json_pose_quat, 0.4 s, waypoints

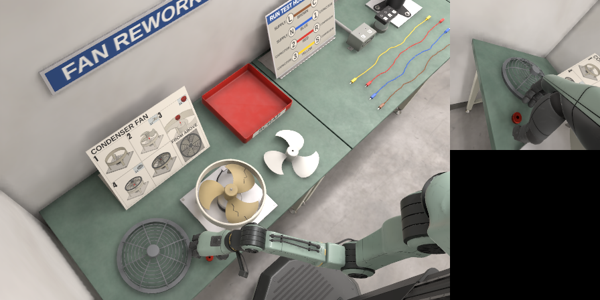R 419 334 40, 0 0 -100, 74 67 0, 58, tips 20 19 149, 27 95 150, 5 96 150, -16 97 146. Base. Camera 204 535 1406, 33 -33 -89, -64 -77 5
{"arm": {"position": [0.419, 0.334, 0.040], "rotation": [0.001, 0.407, 0.913, 0.001], "gripper": 0.058, "thumb": [0.020, 0.019, 0.149], "index": [0.027, 0.095, 0.150], "middle": [0.005, 0.096, 0.150], "ring": [-0.016, 0.097, 0.146]}, "base": [0.000, 0.000, 0.000]}

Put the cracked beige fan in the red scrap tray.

{"arm": {"position": [0.426, 0.325, 0.152], "rotation": [0.000, 0.475, 0.880, -0.001], "gripper": 0.062, "thumb": [0.020, 0.015, 0.149], "index": [0.027, 0.096, 0.150]}, "base": [0.000, 0.000, 0.001]}
